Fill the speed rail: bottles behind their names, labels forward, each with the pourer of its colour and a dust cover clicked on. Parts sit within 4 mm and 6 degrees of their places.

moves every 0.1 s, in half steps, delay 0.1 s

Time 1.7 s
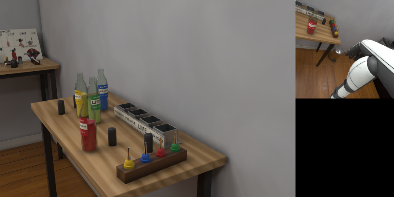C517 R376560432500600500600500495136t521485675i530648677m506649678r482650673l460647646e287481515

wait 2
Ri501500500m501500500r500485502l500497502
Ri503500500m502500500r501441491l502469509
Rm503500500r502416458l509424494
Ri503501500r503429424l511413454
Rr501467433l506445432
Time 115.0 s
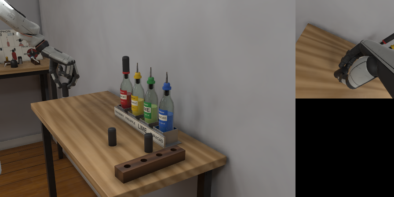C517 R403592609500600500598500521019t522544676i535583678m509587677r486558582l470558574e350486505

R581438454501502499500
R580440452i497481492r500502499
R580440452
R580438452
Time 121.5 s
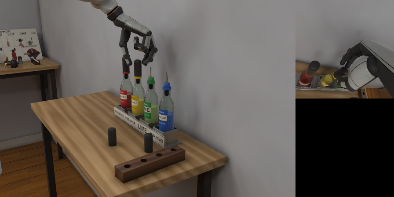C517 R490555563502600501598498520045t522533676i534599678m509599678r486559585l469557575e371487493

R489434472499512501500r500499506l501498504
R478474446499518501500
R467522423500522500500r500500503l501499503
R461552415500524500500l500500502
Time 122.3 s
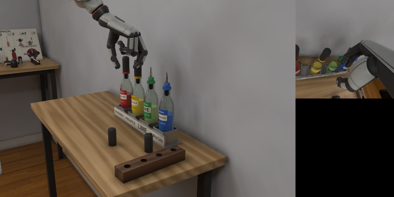C517 R479559536502600500600498490048t521532676i534601678m509601678r486557594l470555584e355481482

R465564422499528501500
R465574425499528501500
R469580432499526501500
R476582448497522503500
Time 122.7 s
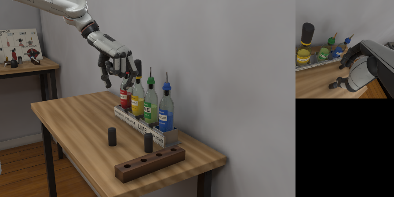C517 R472574520501600501595499470048t521532676i534601678m509601678r486557594l469555584e350481479

R483582460497520503500
R487576473499516501500
R492570483499514501500
R496556493499510499500
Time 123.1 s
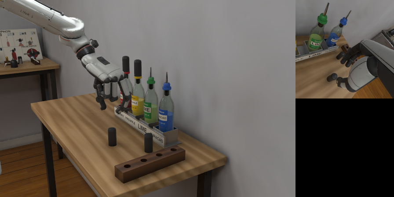C517 R469590513500600501591500458048t521532676i534601678m509601678r486557594l469555584e353481480

R496546496499506499500
R497524497500504500500
hold
hold
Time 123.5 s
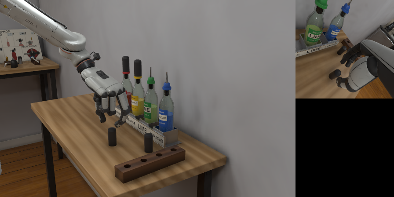C517 R468600511500600500588500452048t521532676i534601678m509601678r486557594l469555584e358482483

hold
hold
hold
R499500501
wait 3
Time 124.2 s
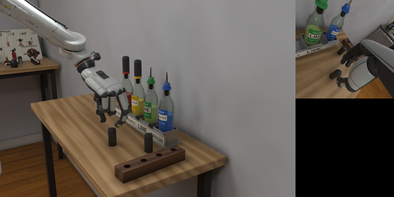C517 R468600512500600500588500453048t521532676i534601678m509601678r486557594l469555584e358482483

R499508501t500504500i500495500m500495500
R497518503
R496528504t500504500i500495500m500495500
R497532503t500504500i500495500m500495500
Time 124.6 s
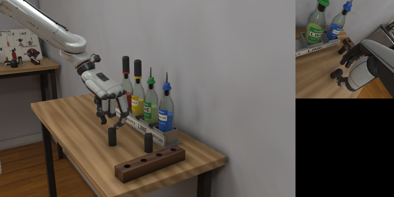C517 R468604513500600500588500453039t521536676i534596678m509596678r486557594l469555584e360482484

R499530501i500495500m500495500
R500526500t500503500i500495500m500495500
R499520499t500504500i500495500m500495500
R499512499i500495500m500495500
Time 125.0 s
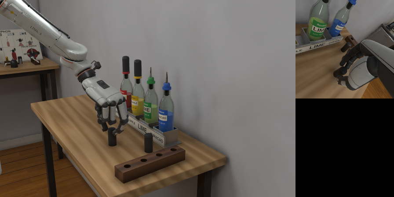C517 R468610513500600500588500453030t521539676i534590678m509590678r486557594l469555584e363483486

R499506499t500504500i500495500m500495500
Rt500504500i500495500m500495500
Rt500499500i500499500m500499500
R499500499t501513497i499494498m500495498r500500498l501500499
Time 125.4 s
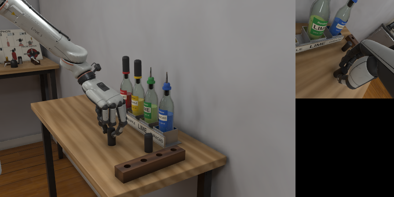C517 R468610513500600500588500453023t521541677i534586678m509586678r486557594l469555584e363483486

Rt503527491i497488495m499489494r500500496l501501496
Rt504538486i497483493m499483492r500500496
Ri497483493r500500496l501501496
Ri497481493m499483492r500500496l501501497
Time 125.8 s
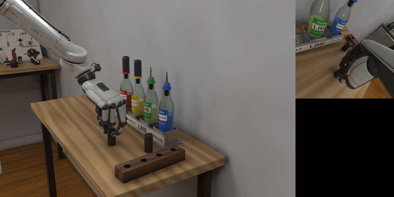C517 R468611513500600500588500453019t521545676i534585677m509585677r486557590l470556580e364483486

R499496499r500500496l501501497
R499480499r500501496l500501497
R500462500r500501496l500500497
R501444501500498500500r499501496l500501497
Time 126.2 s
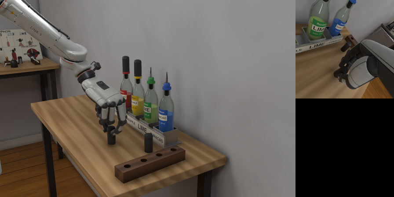C517 R468607513500600500588500453019t521545676i534585678m508585677r486558585l470558576e361483485

R506430503500496500500
R513416507500496500500r499501497l500501497
R518408513500496500500
R525404520500494500500
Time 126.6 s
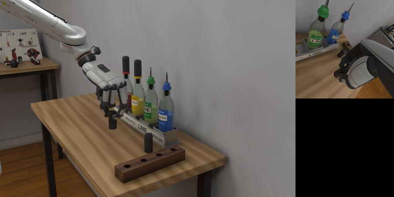C517 R471589515501600500589499455019t521545676i534585678m508585677r486558581l469559573e355481482

R530408524499494501500r500502499l500501499
R538410530500494500500
R544416533500494500500
R549418536500494500500r500502499
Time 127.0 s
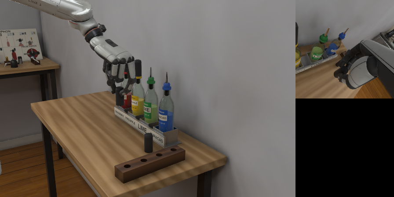C517 R478569521501600500591499459019t521545676i534585678m508585677r486560580l469560572e357482483

R549420539501494501500
R551420540501492499500
R549420539501494499500
R548420537501494499500
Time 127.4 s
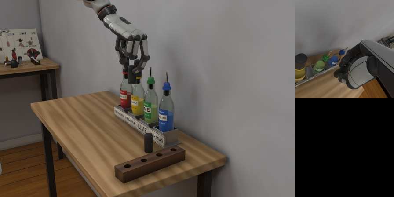C517 R488554529500600500593500463019t521545676i534585678m508585677r486561579l469560572e363483486

R549424536501494499500
R544432533501496499500
R541442530501496499500
R534472526
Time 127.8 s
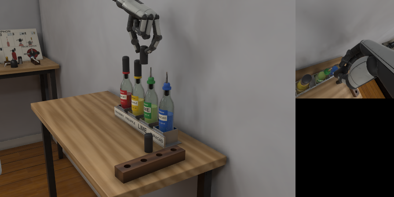C517 R499537538500600500594500467019t521545676i534585678m508585677r486561579l469560572e377489494

R528502520501498499500
R517522511
R506526503500498497500
R499516499
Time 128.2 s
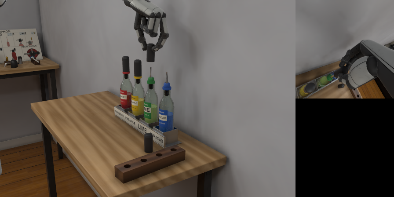C517 R504540541500600500595500468019t521545676i534585678m508585677r486561579l469560572e381492497

hold
hold
R499510496503500500500
R499520496506500500500
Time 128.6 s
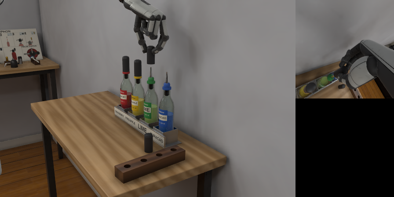C517 R504542541501600501595500469019t521545676i534585678m508585677r486561579l469560572e380491496

R499526496504500499500
R499528499
R499530499
R499530499
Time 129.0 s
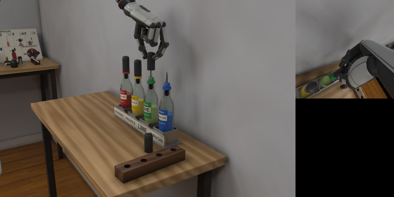C517 R504548541501600503595500469019t521545676i534585678m508585677r486561579l469560572e379490495

R497530497
R497526497
R499522499
R499518499
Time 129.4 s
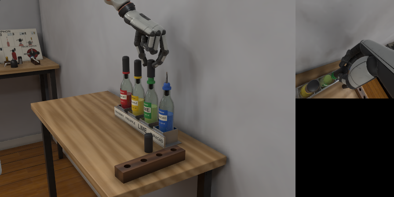C517 R504555541501600503595500469019t521545676i534585678m508585677r486561579l469560572e379490495

R497518500
R499514499
R499514499
R497518497
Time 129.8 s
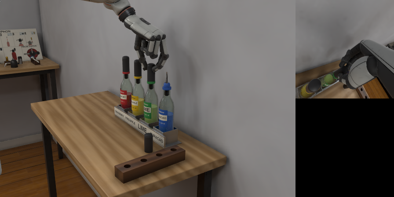C517 R504557541501600503595500469019t521545676i534585678m508585677r486561579l469560572e379490495

R497526497
R499532499
R499532499
hold
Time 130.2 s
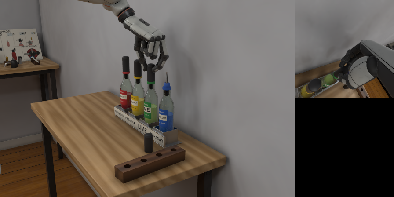C517 R504558541502600503595499469018t521545676i534585677m508585676r486561579l469560572e379490495

hold
R499520499
R497508497500500500500
R500502497501500499500
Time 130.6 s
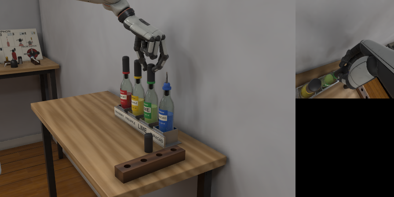C517 R504558541502600503595499469019t521545676i534585677m508585677r486561579l469560572e379490495

R500496497
R499494499
R497496497
hold
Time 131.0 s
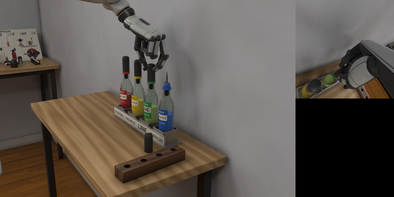C517 R504558541502600504595499469019t521545676i534585678m508585677r486561579l469560572e378490494

hold
R499496499
Rt503527491i497486496m500487495
Rt501509498i499495499m500496499
